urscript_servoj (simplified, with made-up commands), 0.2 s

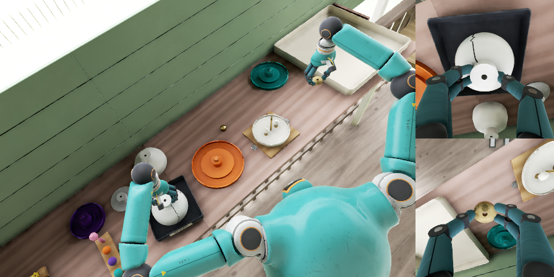R joints 120 60 -83 68 111 -105 -54, 537 -241 1188, 1 0 -100, 0 100 0, 33, tips 0 -25 145, 12 25 147, -12 24 146. L joints 129 126 -103 120 -75 101 114, 274 480 1079, 0 1 -100, -8 100 1, 39, tips 0 28 145, 12 -28 147, -12 -28 146. Torso joints 472. Base. Camera -166 259 2051, 56 0 -83, -24 -96 -16
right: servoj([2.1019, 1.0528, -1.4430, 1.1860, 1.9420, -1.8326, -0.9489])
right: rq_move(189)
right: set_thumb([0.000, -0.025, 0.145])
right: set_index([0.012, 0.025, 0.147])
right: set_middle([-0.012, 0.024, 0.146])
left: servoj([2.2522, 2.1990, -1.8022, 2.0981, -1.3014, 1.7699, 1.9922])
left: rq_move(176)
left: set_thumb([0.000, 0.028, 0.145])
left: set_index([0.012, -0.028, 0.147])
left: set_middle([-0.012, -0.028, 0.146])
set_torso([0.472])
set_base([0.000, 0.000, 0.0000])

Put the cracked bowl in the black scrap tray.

right: rq_move(219)
right: set_thumb([0.000, -0.015, 0.143])
right: set_index([0.012, 0.015, 0.144])
right: set_middle([-0.012, 0.016, 0.145])
left: servoj([2.2359, 2.2050, -1.8168, 2.1091, -1.3138, 1.7400, 1.9885])
left: rq_move(207)
left: set_thumb([0.000, 0.012, 0.140])
left: set_index([0.012, -0.015, 0.143])
left: set_middle([-0.012, -0.015, 0.143])
